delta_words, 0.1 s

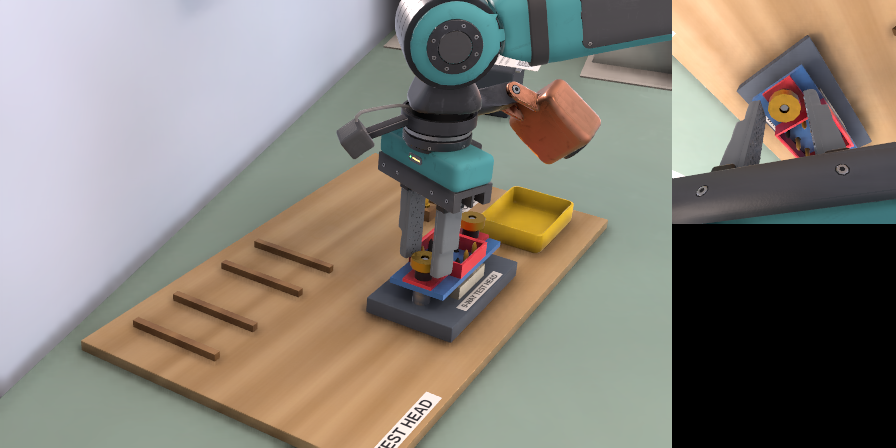R 111 489 882, 0 100 0, -58 0 81, 36. Camera 575, 2 46 89, 100 -5 0

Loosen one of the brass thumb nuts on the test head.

R right 1 near 1 close 36
